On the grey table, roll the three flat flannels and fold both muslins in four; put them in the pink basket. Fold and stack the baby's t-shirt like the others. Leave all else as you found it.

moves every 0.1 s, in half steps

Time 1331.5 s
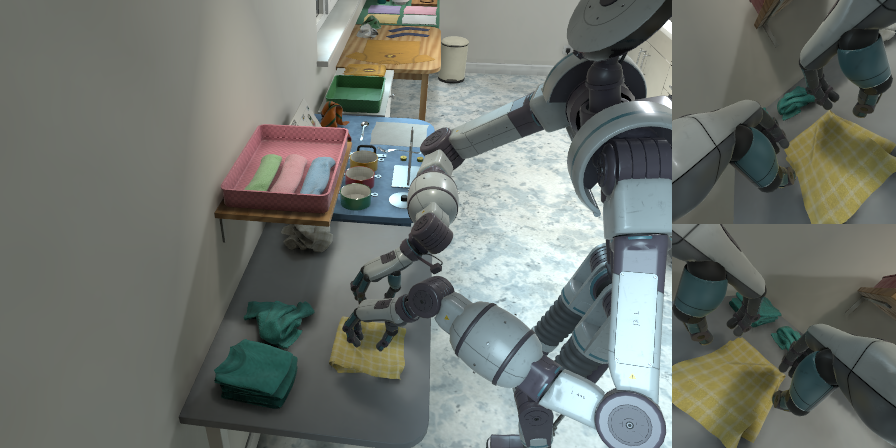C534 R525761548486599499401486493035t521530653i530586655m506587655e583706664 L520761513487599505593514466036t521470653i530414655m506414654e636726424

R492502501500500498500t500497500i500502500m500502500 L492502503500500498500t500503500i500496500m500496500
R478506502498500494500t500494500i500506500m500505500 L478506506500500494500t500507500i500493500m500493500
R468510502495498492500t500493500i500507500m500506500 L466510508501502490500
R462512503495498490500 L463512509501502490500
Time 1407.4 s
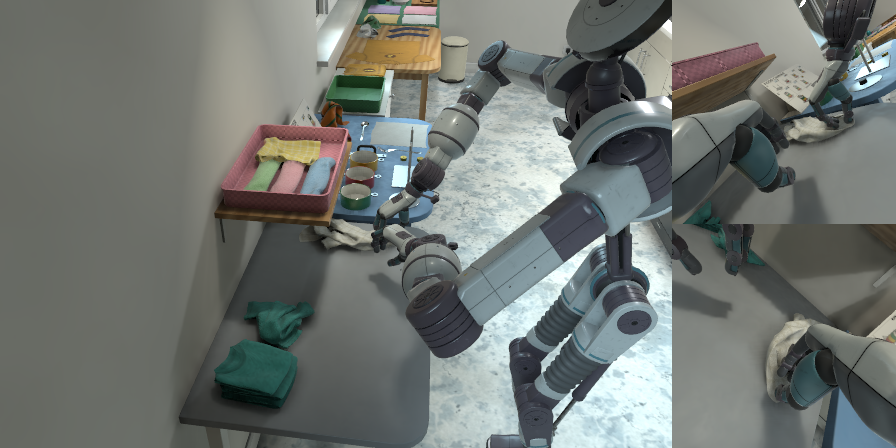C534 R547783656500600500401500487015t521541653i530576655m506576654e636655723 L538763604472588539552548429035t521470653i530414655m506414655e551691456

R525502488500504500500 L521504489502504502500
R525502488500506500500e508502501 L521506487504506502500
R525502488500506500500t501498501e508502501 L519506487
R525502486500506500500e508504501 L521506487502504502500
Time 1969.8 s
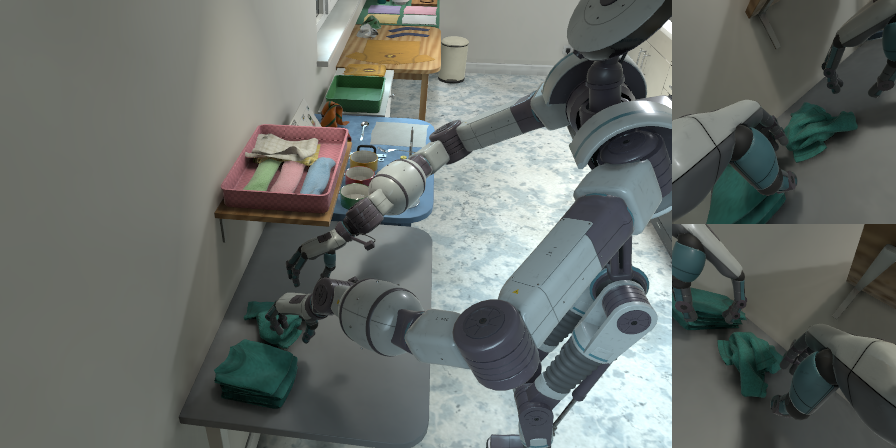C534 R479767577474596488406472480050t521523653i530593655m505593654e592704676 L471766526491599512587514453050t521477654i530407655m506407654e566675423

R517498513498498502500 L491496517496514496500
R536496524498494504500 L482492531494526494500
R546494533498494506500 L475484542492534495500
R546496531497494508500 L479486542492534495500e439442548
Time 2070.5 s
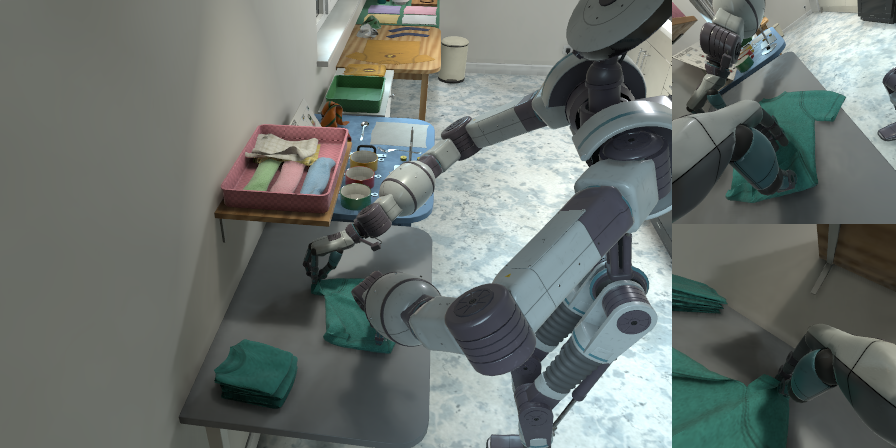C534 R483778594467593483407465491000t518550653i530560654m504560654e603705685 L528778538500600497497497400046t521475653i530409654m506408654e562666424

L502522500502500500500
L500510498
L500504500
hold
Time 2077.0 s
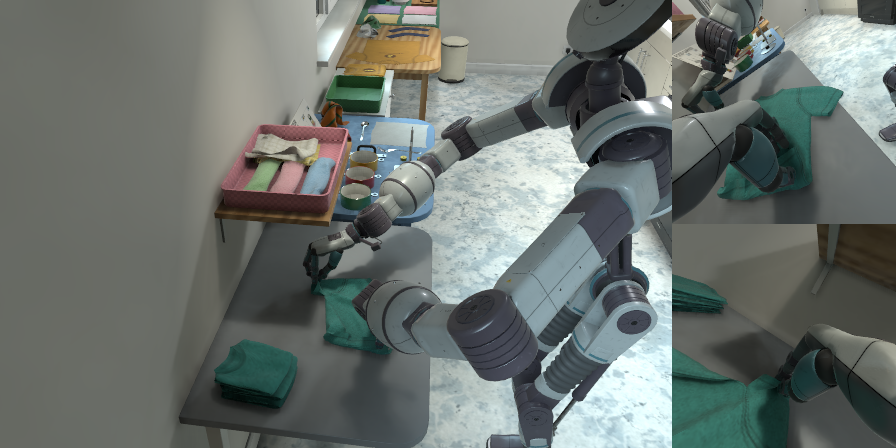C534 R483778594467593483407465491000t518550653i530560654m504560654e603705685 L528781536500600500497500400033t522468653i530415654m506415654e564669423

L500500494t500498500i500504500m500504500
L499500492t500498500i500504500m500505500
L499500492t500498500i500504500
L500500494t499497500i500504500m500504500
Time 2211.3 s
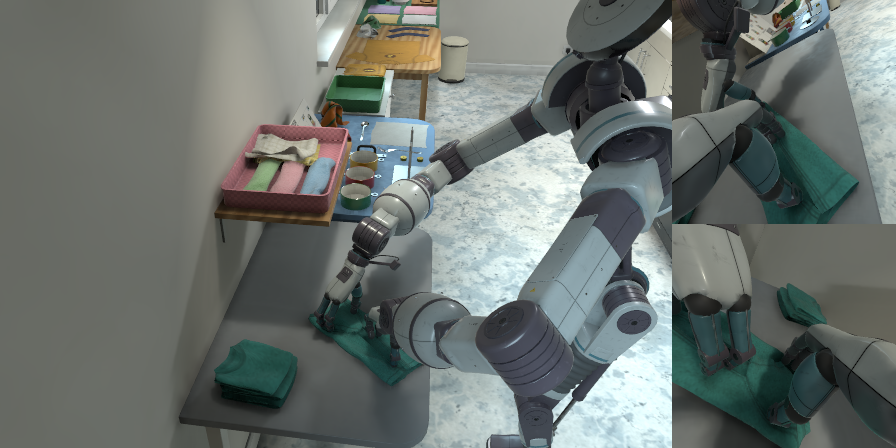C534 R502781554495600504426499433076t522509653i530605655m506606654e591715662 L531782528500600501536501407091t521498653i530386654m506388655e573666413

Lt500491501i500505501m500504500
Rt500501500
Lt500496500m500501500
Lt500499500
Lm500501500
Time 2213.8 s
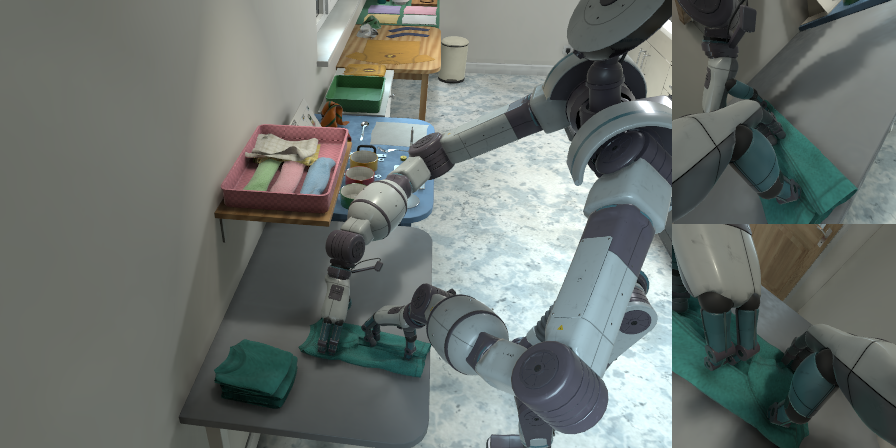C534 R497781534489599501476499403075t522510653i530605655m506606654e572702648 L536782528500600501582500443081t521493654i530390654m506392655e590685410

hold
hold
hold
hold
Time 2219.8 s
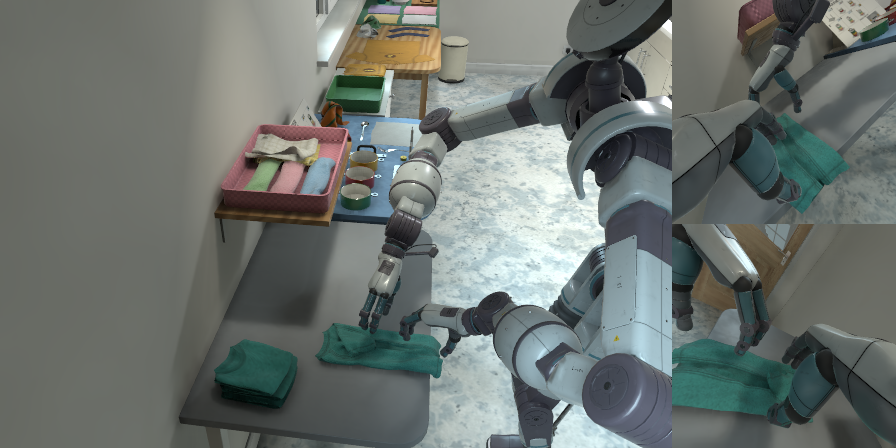C534 R529767539484597482452477415080t521508653i530608655m506609654e583693676 L558769518478596516586527458080t521492653i530391654m506391654e613676395

R548490527484530503500 L524494474513498517500
R550494523484530505500 L524496476513498517500
R549496519484528505500 L525498478513498517500
R553504510485526509500 L523504480511500515500
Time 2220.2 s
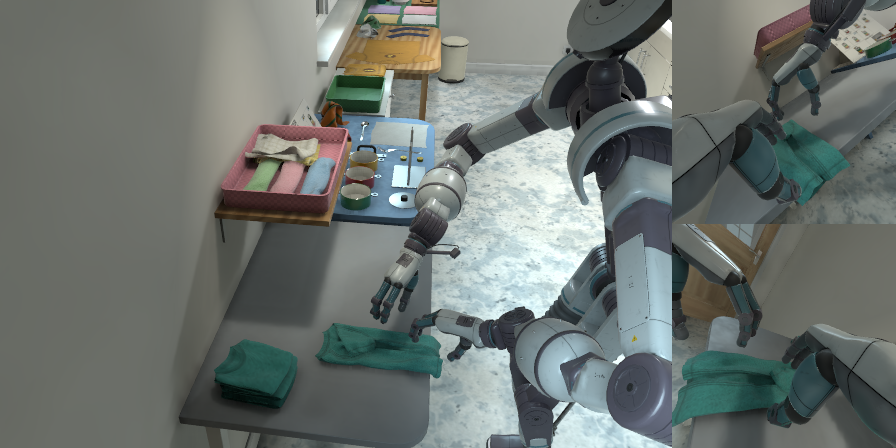C534 R538765543478594475437466430080t521508653i530608655m506609654e605710682 L563767514466591525583541462080t521492653i530391654m506392654e619672392

R554508504485526513500e626586493 L521508485511500515500
R560518496485526517500e627584481 L521512489509500515500
R559518490487526519500e620574474 L524514492509500515500
R563520486487524519500e618566468 L522516493509500515500
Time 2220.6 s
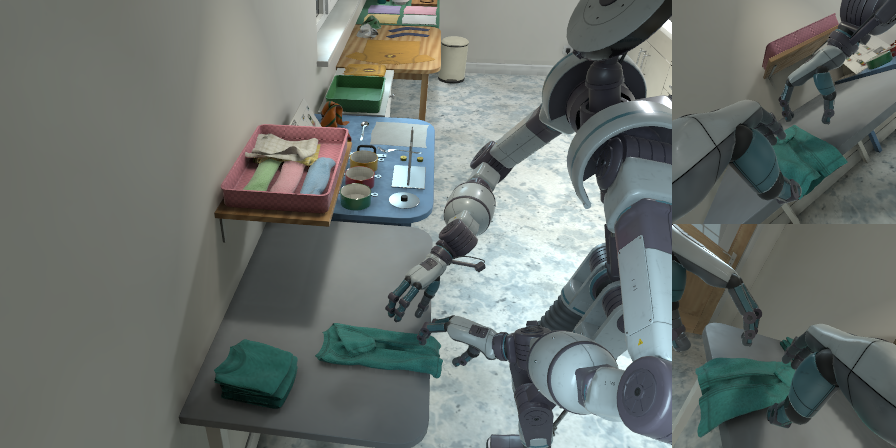C534 R549767542463588471430453446080t521508653i530608655m506609654e629725680 L567769512457585531578552465080t521492653i530391654m506392654e623672391

R563522484487524519500e616560464 L522516493511500515500
R563522484485526519500e627558455 L522516493509500515500
R561520484485526519500 L522514493509500515500
R563522486485526519500 L522516493509500515500
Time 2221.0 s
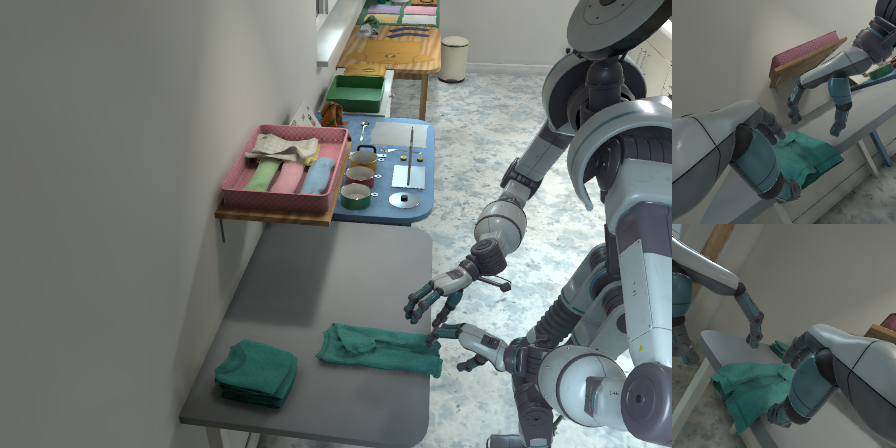C534 R561770539448580469429440464080t521508653i530608655m506609654e653736672 L571771511448578536572562468080t521492653i530391654m506392654e626676392

R563522486487526519500 L522514493511500515500
R563524486487526517500e634530431 L522516493509500515500
R561522484487524517500 L522516493509500515500
R561522484487526517500 L520516495509500515500
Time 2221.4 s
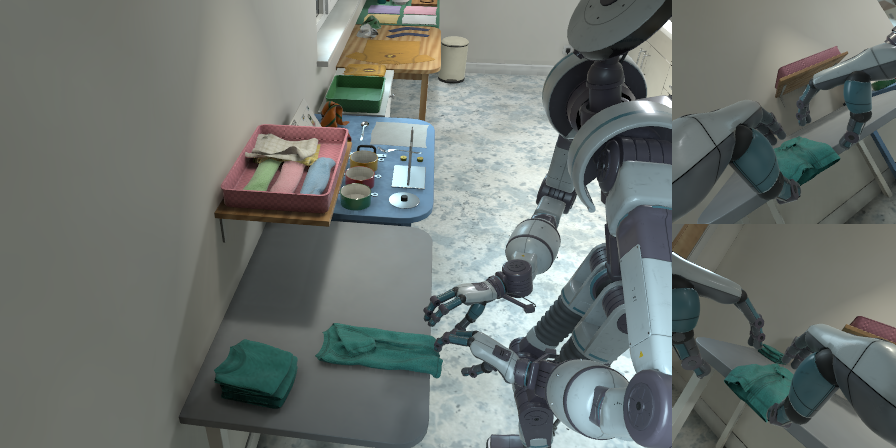C534 R573773536435570471432429482080t521508653i530608655m506609654e680742659 L575774509441569542564572473080t521492653i530391654m506392654e628681393

R559522484487526517500e588510436 L520514495509500513500
R543516487491518513500e561506452 L514510495507500510500
R520508493e528504476
Re507502491
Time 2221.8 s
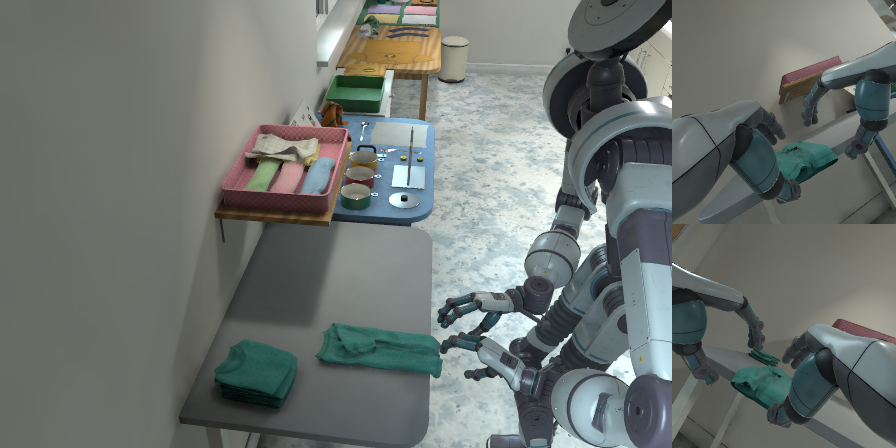C534 R580775534427563475436423493080t521508653i530608655m506609654e692744650 L577775509437564544560576476080t521492653i530391654m506392654e629684395

hold
hold
R502502500
hold
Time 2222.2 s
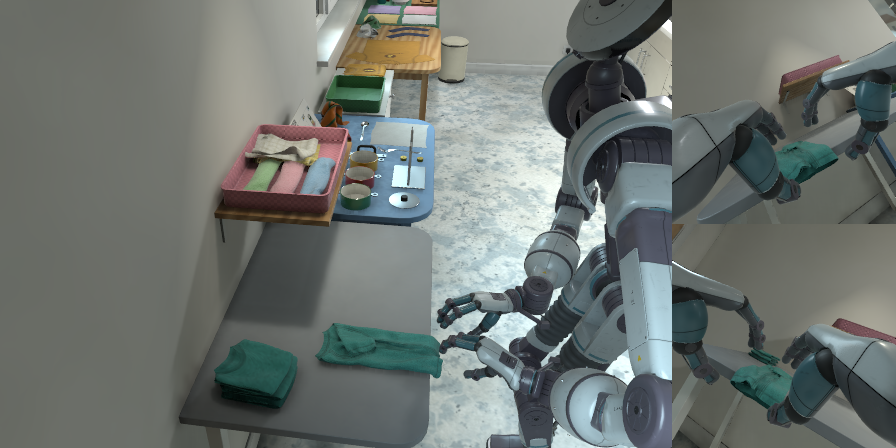C534 R579775534427564475436424493080t521508653i530608655m506609654e693744649 L577775509437564544560576476080t521492653i530391654m506392654e629684395

R504500500 L502500500
R502500500 L502500500
hold
hold
hold
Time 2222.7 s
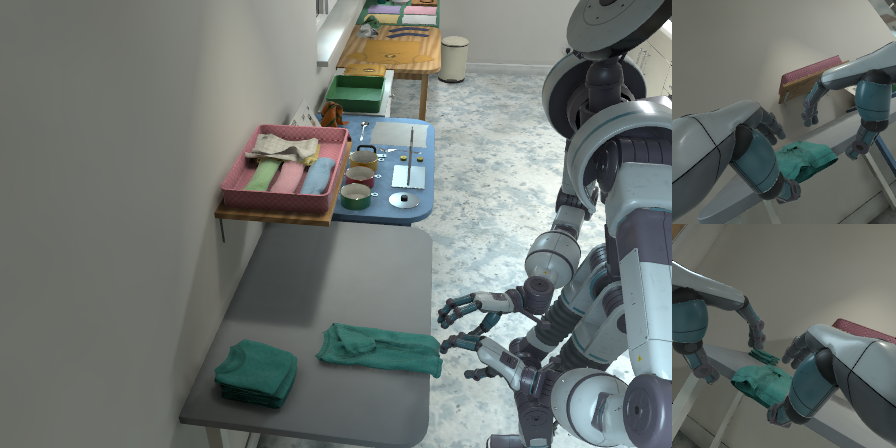C534 R580775534427564475436424493080t521508653i530608655m506609654e693744649 L577775509437564544560576476080t521492653i530391654m506392654e629684395

R492514499500500502500t500497500i500502500m500502500 L492514503500500502500t500503500i500498500m500497500
R484528499498502504500t500496500i500504500m500504500 L482528505500498504500t500504500i500496500m500496500
R478534498498502506500t500496500 L476536508502498504500
R478534498500502506500 L476532506502498504500
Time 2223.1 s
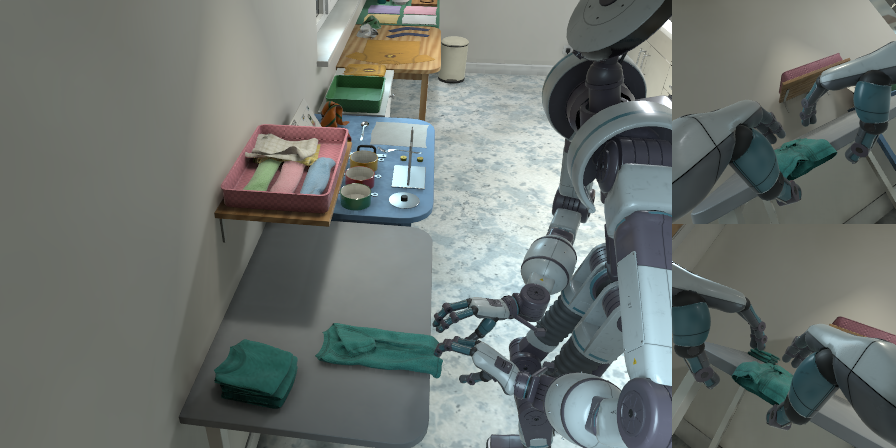C534 R576781534425561475438422494087t521504653i530612655m506612654e690745648 L574781510435562544559578477087t521495653i530388654m506388654e629689397

R478534498 L478532506502498506500
R480532497500502504500 L476532508
R472528498 L471530510
R464524498 L465524510
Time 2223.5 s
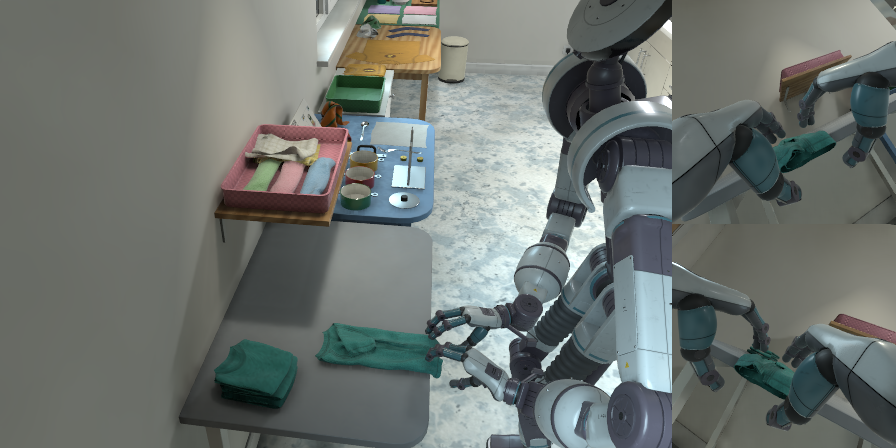C534 R571787533423559476440420495088t521504653i530612655m506612654e685747645 L568787512433560544557580478087t521496653i530388654m506388654e628696401

R458524501 L463522511e483520515
R460522501 L463522511e481518515
R464512500 L464514508
R468504502 L466504506
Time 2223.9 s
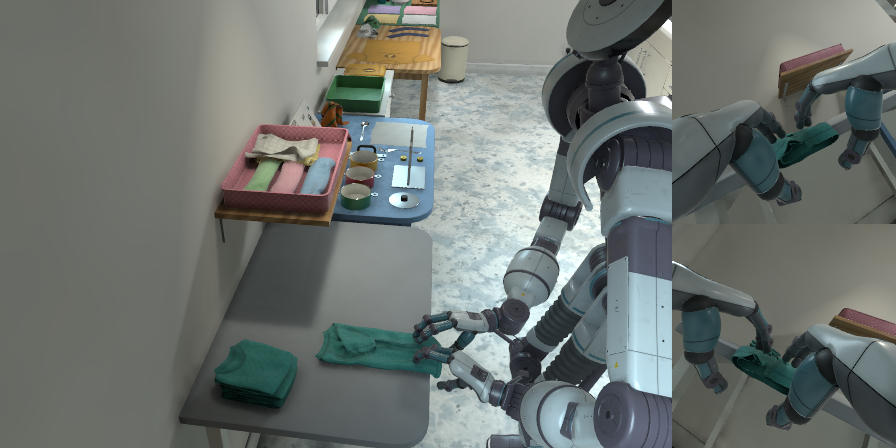C534 R563790533423559476440420495088t521504653i530612655m506612654e679749643 L561790514433560544557579478087t521496653i530388654m506388654e625700404

R470500502 L470500506
R468500504 L470498506
R468500504 L470500506
R472498504t500502500i500498500m500498500 L472498504t500498500i500503500m500502500
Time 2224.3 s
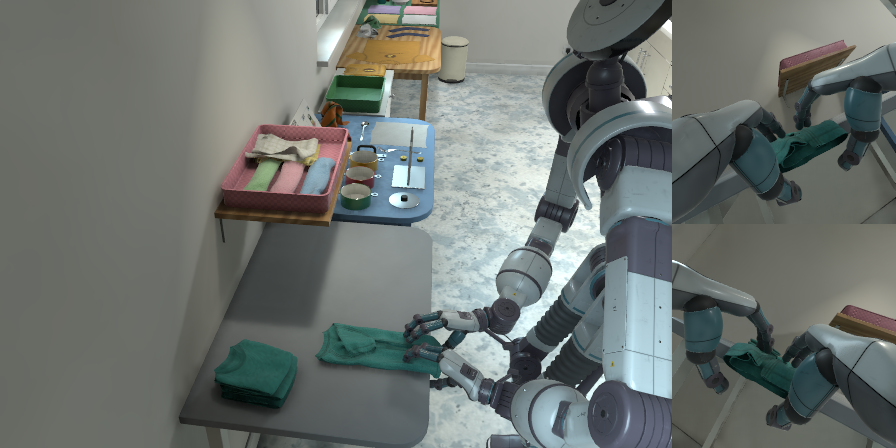C534 R557790534423559476440420495088t521504653i530612655m506612654e675750642 L554790515433560544557579478087t521496653i530388654m506388654e623700405

R484494501t500505500i500495500m500495500 L484494503t500496500i500505500m500505500
R500488498t500508500i500495500m500497500 L498490500t501492500i500506500m500503500
R508486497t500501500i500499500 L508486499t500499500i500502500
R510486497t500502500i500498500m500497500 L510486499500500502500t500498500i500502500m500503500
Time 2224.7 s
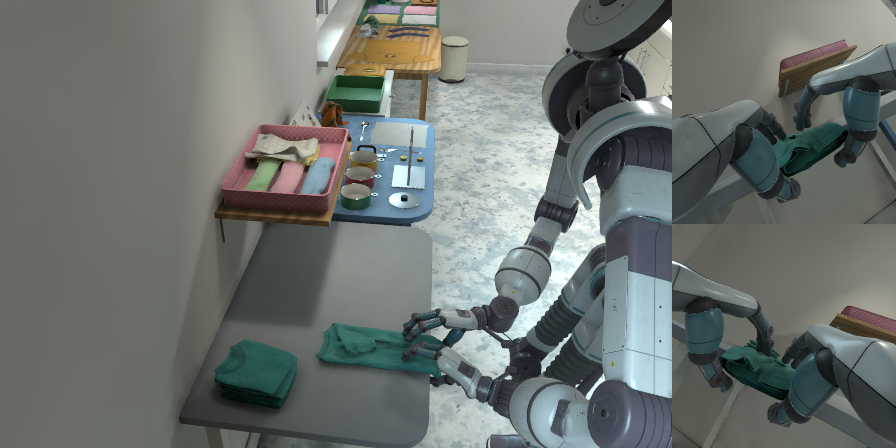C534 R557788534423560476440420494079t521509653i530608655m506609654e675750642 L554788515433560544557579478078t522491653i530393654m506391654e623700404

R508490499t500504500i500495500m500495500 L510488499t500496500i500505500m500505500
R510494497m500495500 L510494499t500496500m500505500
R512496499m500499500 L510496499t500493500i500505500m500502500
R514496497t501512500i500492500m500496500 L512496499t501482498i500512499m500506499
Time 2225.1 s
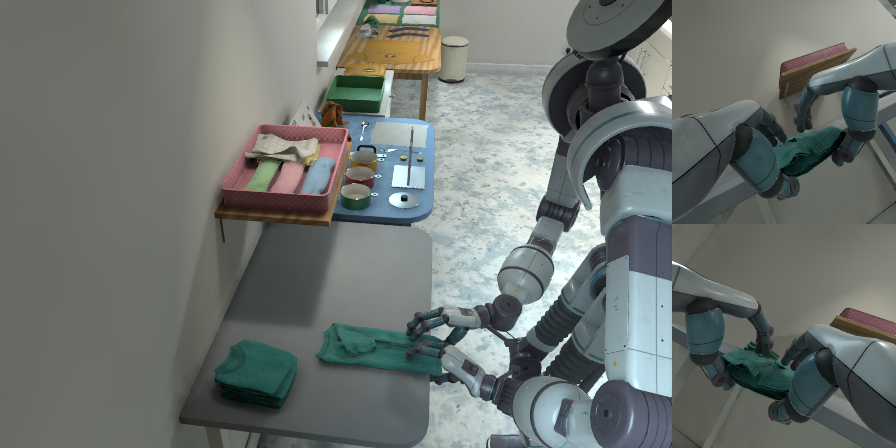C534 R559787534423559476440420495069t521514653i530602655m506604655e677749643 L556787515433560544556580478066t522484653i530400654m506396654e623699403

R514496497t500501500i500499500m500499500 L514494497t500499500i500501500m500501500
R512494497t500507500i500494500m500496500 L512494497i500499500m500501500
R512492499t501517498i500489499m500492499 L510492497i500499500m500502500
R512492499t502529495i500481497m500489498 L512494499i500502500m500505500
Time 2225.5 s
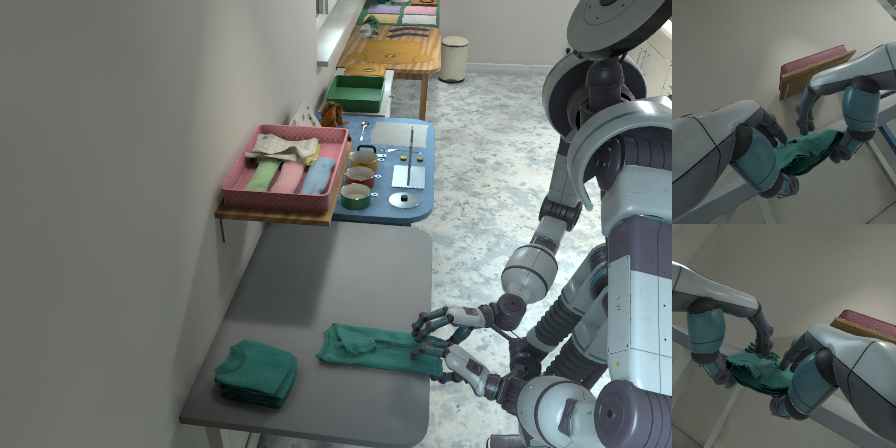C534 R562786533423560476440420494049t522524653i530591654m506597654e679749643 L559786514433560544556580478063t522485653i530402654m506400654e624698402

R510492499t502529494i500482497m500488498 L512492499t500501500
R508492501t498493501i500504501m500501501 L512492497t500492499i500503500m500501500
R506488502m500501501 L508494497t500498500i500501500m500501500
R508488501t498493501m500501501 L508494499t500496500i500503500m500504500
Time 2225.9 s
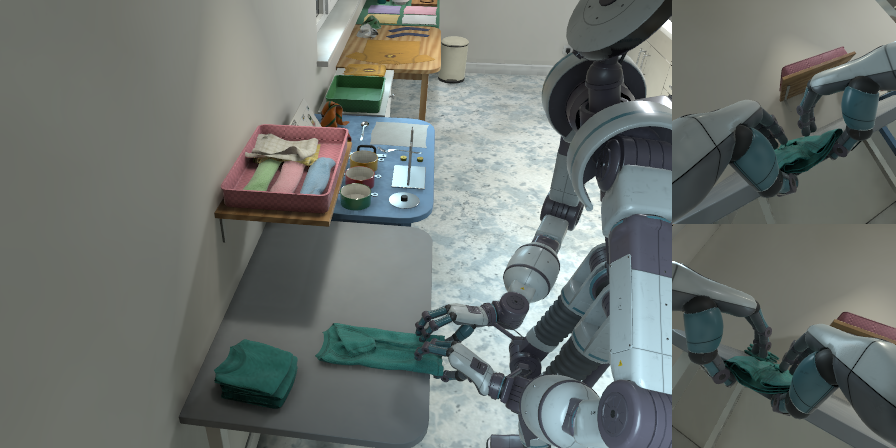C534 R563784533423559476440420495046t522524653i530590654m506593654e680749643 L560784514433560544556580478057t522481653i530405654m506403654e625696401

R510496499 L508496499t500496500i500504500
R508496499t500501500 L506494498m500504500
Lt500496500
Lt500490499i500506500m500503500
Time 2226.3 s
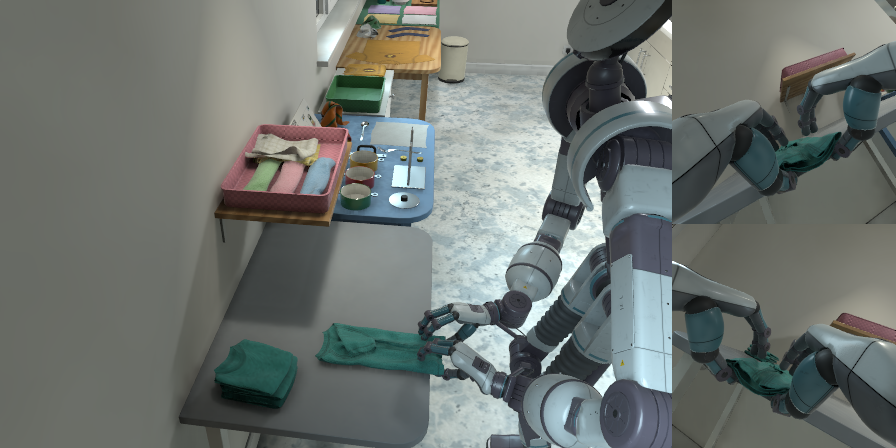C534 R564783533423559476440420495046t522524653i530591654m506591654e681748644 L562783514433560544556580478047t522476653i530409654m506408654e625695401

Lt499500500i500500501m500501500
Lt500498500i500501500m500501500
Lt500503500i500498500m500499500
hold
R498498500 Lt500502500
Li500499500
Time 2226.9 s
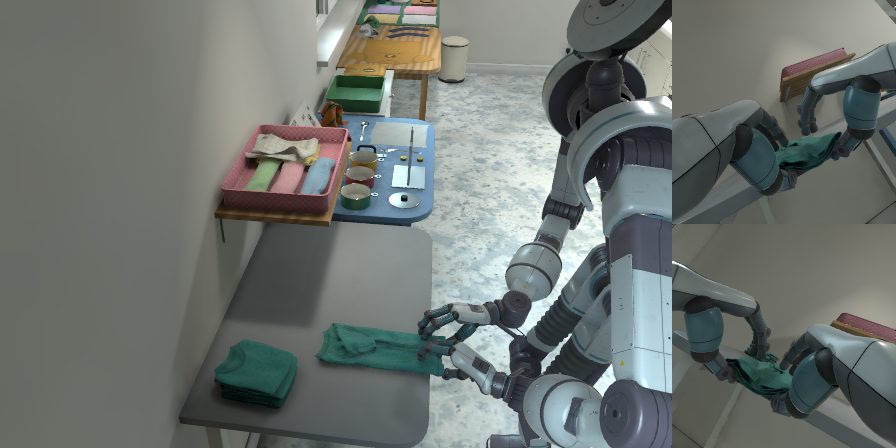C534 R564783533423559476440420495046t522524653i530591654m506591654e681748644 L561783514433560544556580478046t521475653i530410654m506408654e625695401

R498498500
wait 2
R502500500t500503500i500498500m500497500 Lt500497500i500503500m500503500
R504500500t500504499m500499500 L502498500i500502500m500501500
Rt501514498i500492499m500496499 L504498500t501487498i500508498m500504499
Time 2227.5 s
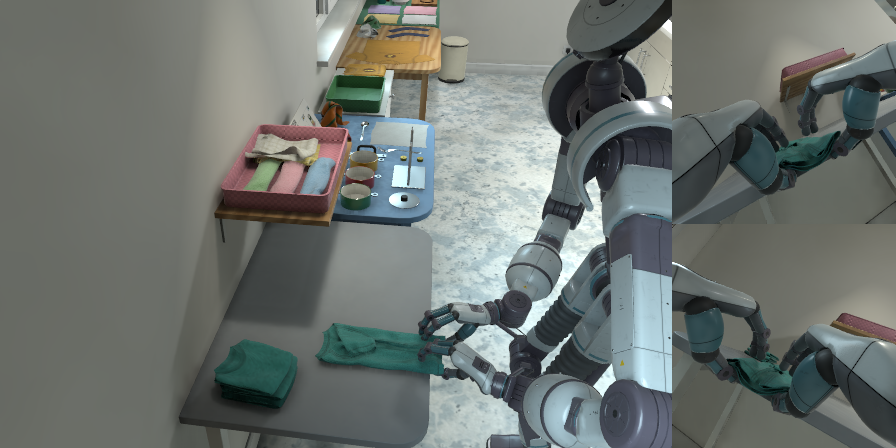C534 R564783533423559476440420495041t522528653i530589654m506590654e681748644 L562783514433560544556580478041t521472653i530411654m506410654e625695401

R504500500t500502500i500499500m500498500 L504500498t500499500i500502500m500502500
R504500502t499501501i500497501m500496501 L504502498t500499501i500503501m500504501
Rt499500501i500498501m500497501 Lt499500501m500503501
R502500500i500496500m500495500 L504500500i500504500m500504500
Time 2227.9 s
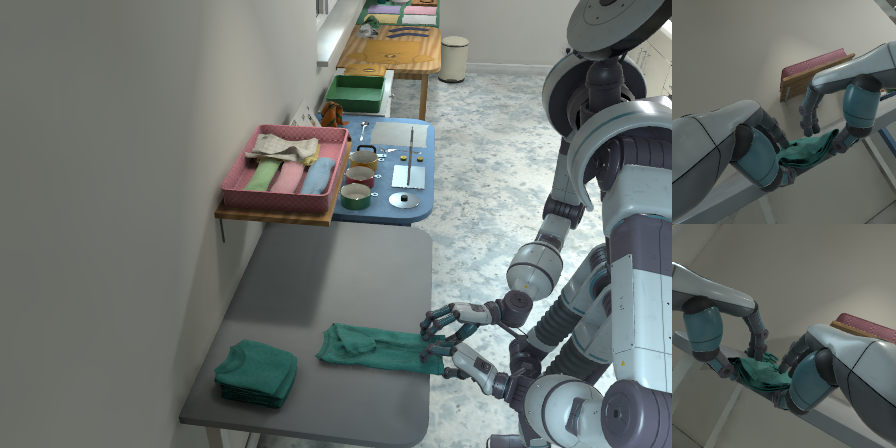C534 R565783533423559476440420495032t521532653i530584655m506585655e682748644 L562783513433560544556580478033t521469653i530416655m506414655e626695401

R504500500t500503499i500497499m500498499 L504500500t500496500i500505500m500505500
Rt501513497i500491498m500495499 Lt500496500i500505500m500505500
R504502500t500502500i500497500m500498500 L504500498t500496500i500505500m500505500
Rt500500501i500498501m500496501 Lt500497500i500504500m500505500
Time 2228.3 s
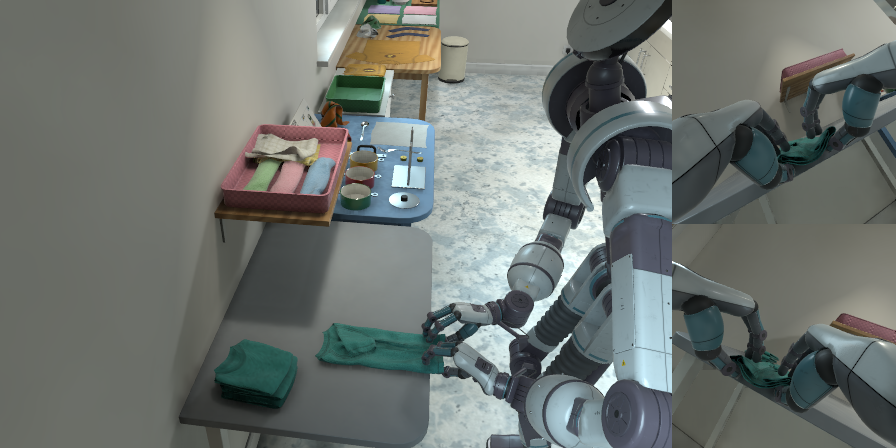C534 R566783533423559476440420495020t522539652i530579654m506581654e682748644 L563783513433560544556580478022t521464653i530422655m506421655e626695401

R504500500t499499502i500499501m500496501 L504502498t500497500i500504500m500505500
Ri500496500m500495500 Lt500496500i500503500m500504500
R504500502t500504500i500495500m500494500 L504502500t500496500i500504500m500504500
Rt500506500i500495500m500495500 Lt500496500m500503500
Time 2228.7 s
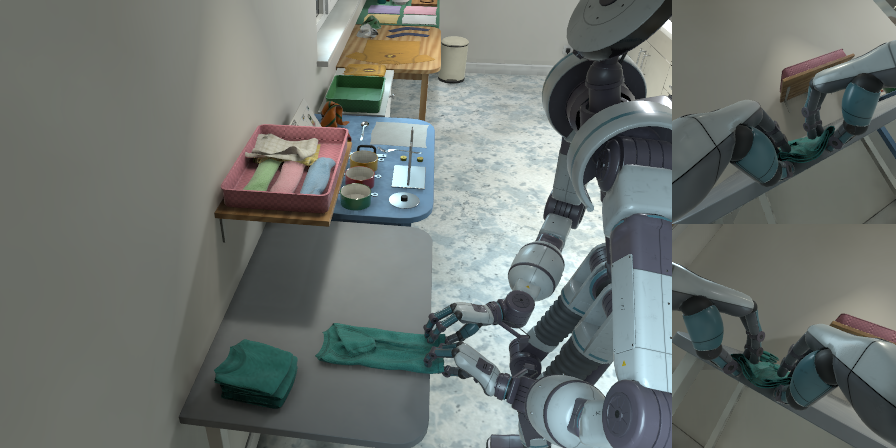C534 R567783533423559476440420495014t521540653i530575655m506574655e683748644 L564783513433560544556580478013t522460653i530426655m506426655e626695401

R504502500t501512497i500494498m500497499 L504500500t500496500i500504500m500504500
Rt502523492i500486495m500493497 L504500498t500496500i500506500m500505500
R504502500t503530487i499481492m500490495 Lt500496500i500506500m500505500
Rt503524489i499483493 Lt500496500i500507500m500506500
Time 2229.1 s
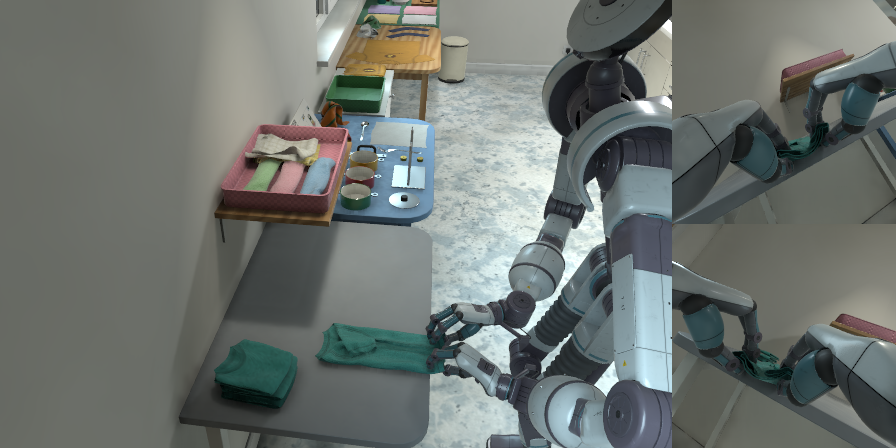C534 R567783533423559476440420495000t522550651i529570653m506568652e683748644 L564783513433560544556580478003t522456653i530432655m506432655e627695400

Rt503524490 Lt499495500i500507499m500506500
Rm501495498 Lt499494500i500507499m500506500
Rm501494498 Lt500494498i500506498m500503498
Rt503524490i500482493 Lt502481494i499515495m500507496
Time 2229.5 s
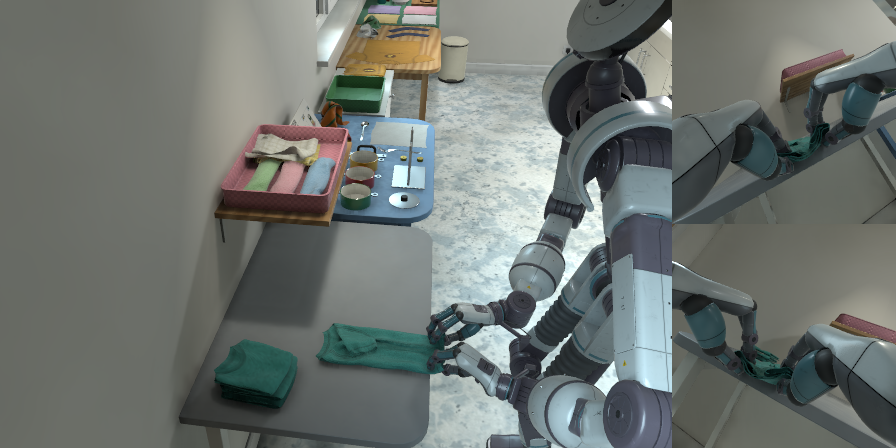C534 R567783533423559476440420495000t522551651i529570653m506568652e683748645 L564783513433560544556580478001t521457655i530437655m506435655e626695400

Lt503468488i499521491m501512494
Ri500481493 Lt504462485i499524489m501513494
Rt503525489m500493497
Li501525489
Ri500481492
Rt503526489
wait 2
Ri501480492m501493497
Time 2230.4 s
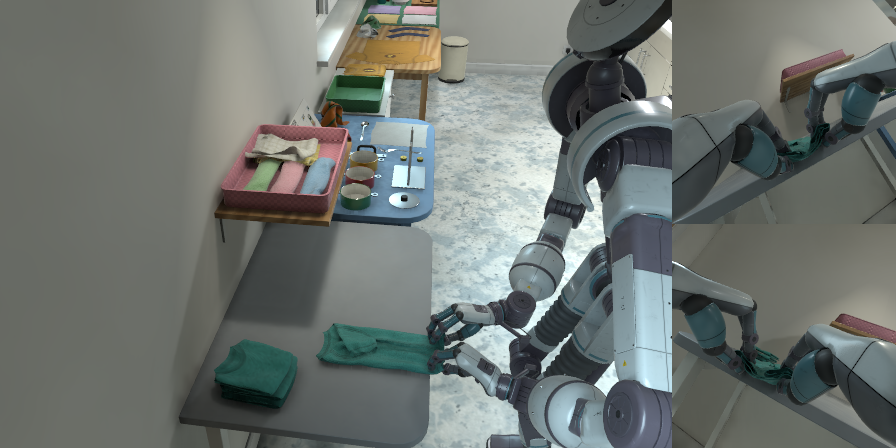C534 R567783533423559476440420495000t522551652i528570654m505567653e683748645 L564783513433560544556580478000t522455654i529436655m506437655e626695400

hold
hold
Rt503527488
Rm501493497
R498496500500500498500 L500496500500500498500
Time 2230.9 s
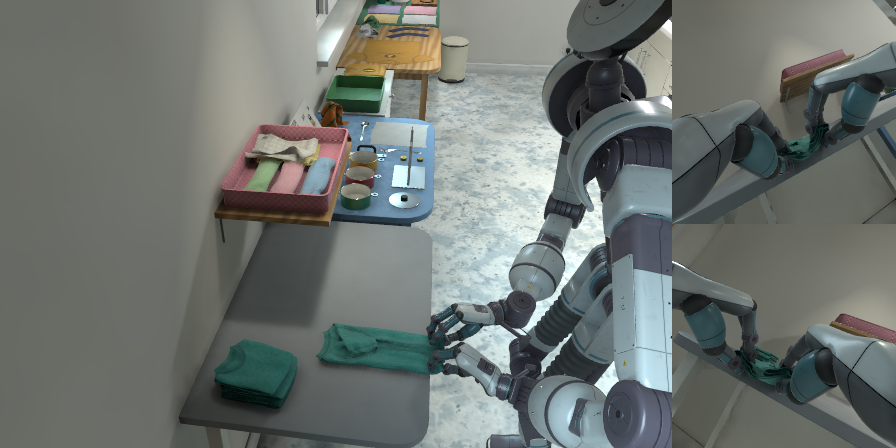C534 R567783533423559476440420495000t523551652i531570654m506567653e683748645 L564783513433560544556580478000t522455654i529436655m506437655e626695400

R494482502499498492500 L496484500497500492500
R492470503499498488500 L492470503497500488500
R490462503499498486500 L488462503497502486500
R490464503499498484500 L486462501497502486500
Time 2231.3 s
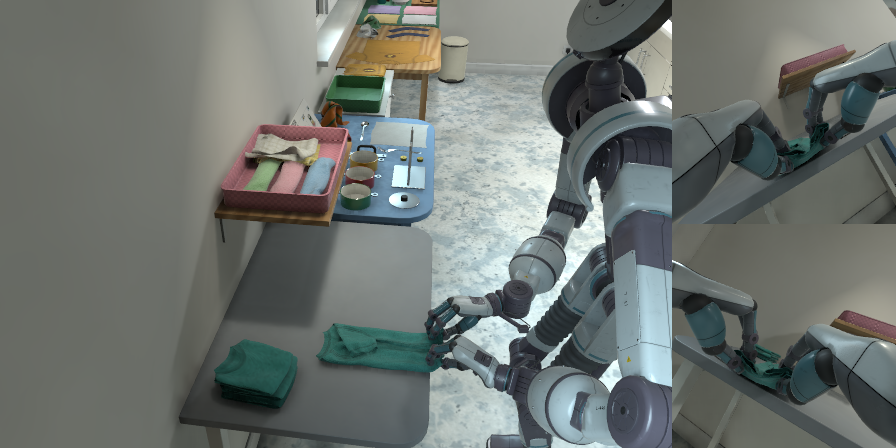C534 R566778534429566475434426494000t523551652i531570654m506566653e686747645 L563778513438566543562574476000t522455654i529436655m506437655e626689398

R486462503499498484500e500498502 L484464501497502484500
R482464503499498482500 L482466503495504482500
R480464503499498482500 L480464501495504482500
R478464504499496482500 L478464502497504482500
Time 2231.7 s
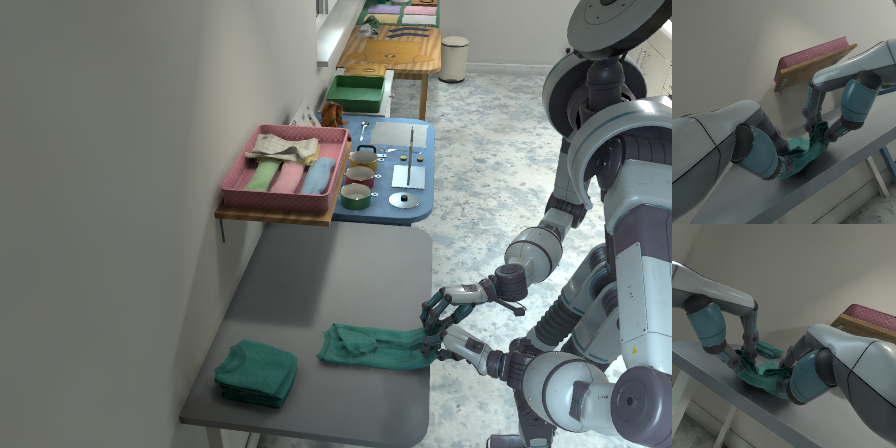C534 R563771534438574473425434494000t523551652i531569654m506566653e684747645 L560771513448574542571565472000t522455654i529436655m506437655e624681394

R478466506501496482500 L478466502497502482500
R476468506501498482500 L476468504497502482500
R474472504499498482500 L474472504495502482500
R472472504499498482500 L472474504495502484500
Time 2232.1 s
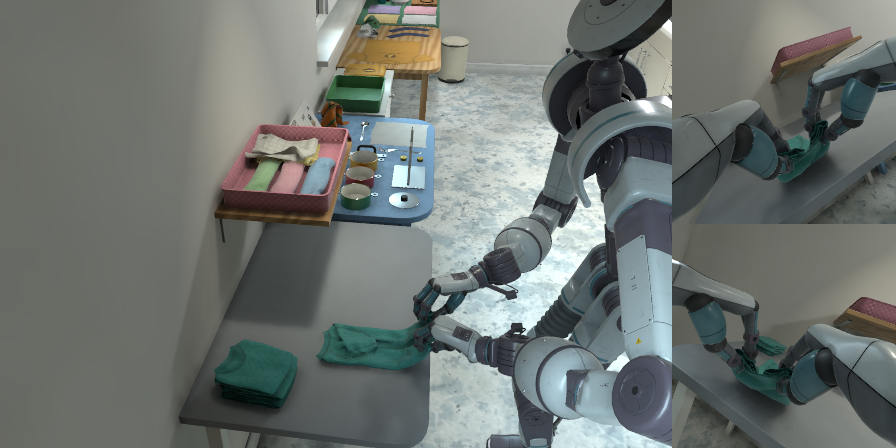C534 R558765535448581472417444492000t523551652i531569654m506566653e675748647 L555765514458581540578555470000t522455654i529436655m506437655e622673392

R472474504499498482500 L470476502497502484500
R470476504501498482500e435500513 L470476504497502482500
R468478504501498482500e433498511 L470476502495502482500
R468478506501498482500e434498509 L468478504495502484500
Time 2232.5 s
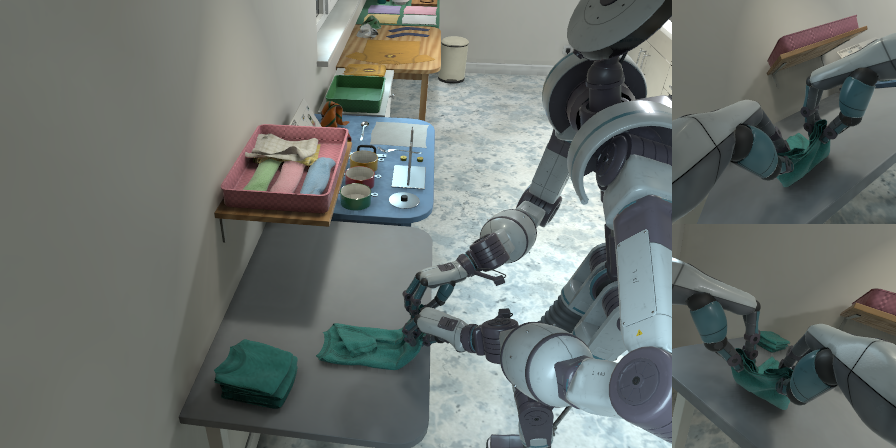C534 R552761536459587471411455491000t523551652i531569654m506566653e663748649 L550761515469587539583545467000t522455654i529436655m506438655e619668391

R468480506499498482500e438496506 L466482504495502484500
R468482504499498482500e438496504 L466484504497502482500
R464482504501498484500e438494500 L466482504497502482500
R464488504501500482500e440494496 L464486504495500484500
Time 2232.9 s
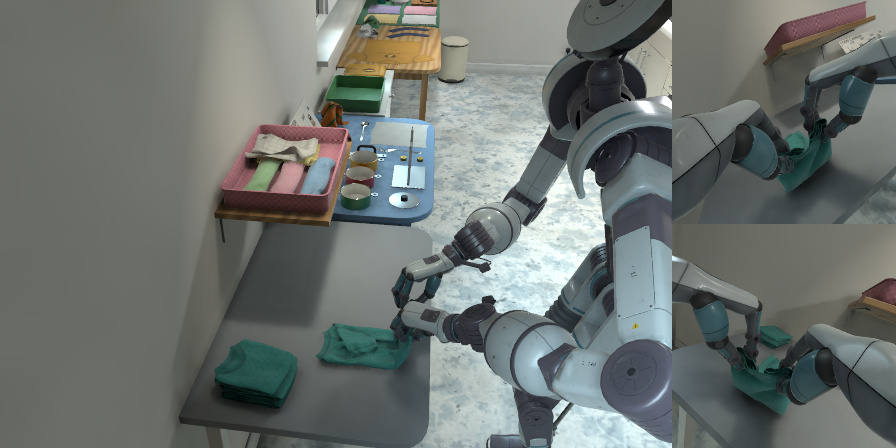C534 R546758537470591471407466490000t523551652i531569654m506566653e650747650 L543758516480591537587534465000t522455654i529436655m506438655e615665391

R462490505501500482500 L462490505493500484500
R460490505501500482500 L460492505495500484500
R460492507501500482500 L460492505495500482500
R460492507501500482500 L460494507495500482500e461492511
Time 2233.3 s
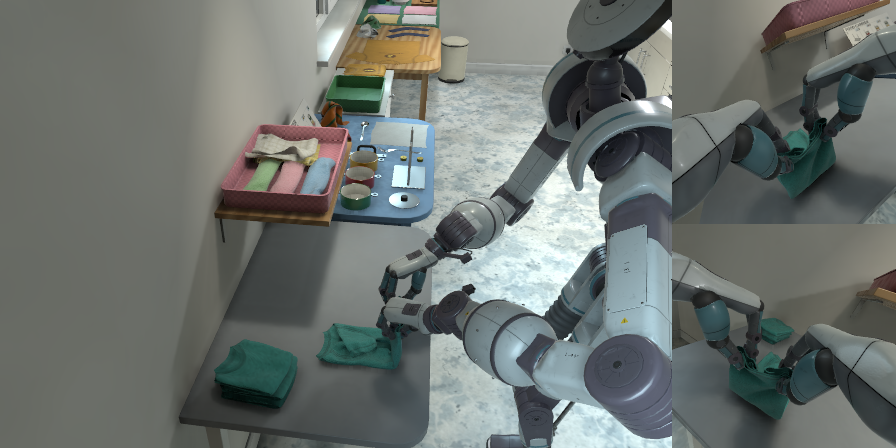C534 R539756538482594471403478490000t523551652i531569654m506565653e639746648 L536756516490594533591522464000t522455654i529436655m506438655e609664393

R462494505501500484500 L462494507495500482500e459492513
R460498505501500484500 L462498505495500484500e461494515
R462502505501500484500 L464500504495500486500
R462502505501500486500 L464502504493500486500
